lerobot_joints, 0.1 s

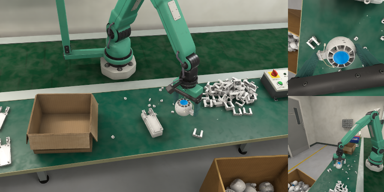R joints -32 19 118 34 88, 359 223 80, 12 8 -99, -82 -55 -14, 90. Camera 1070 -160 952, -66 19 -73, 20 98 7
{"j1.pos": -31.8, "j2.pos": 19.5, "j3.pos": 118.2, "j4.pos": 34.0, "j5.pos": 87.9, "grip.pos": 82}

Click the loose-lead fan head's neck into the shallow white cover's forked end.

{"j1.pos": -26.1, "j2.pos": 9.0, "j3.pos": 131.1, "j4.pos": 26.6, "j5.pos": 90.7, "grip.pos": 73}
